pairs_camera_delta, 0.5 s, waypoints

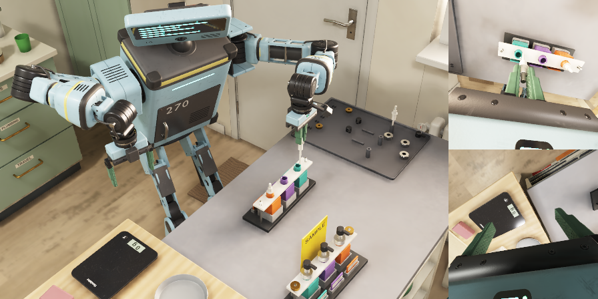R -270 71 1585, 6 78 63, 83 -38 40, 110. L 254 -35 1778, 6 77 63, -64 52 -57, 13. Base. Camera 1362, -6 -77 -63

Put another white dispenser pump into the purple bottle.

R: position x=+0 y=+0 z=+0 rotation rx=+0.0 ry=+0.0 rz=-0.1 | L: position x=-55 y=+33 z=-26 rotation rx=-0.6 ry=-0.5 rz=-0.1 grip=-12 | base forward=+0 left=+0 turn_left=+0.0
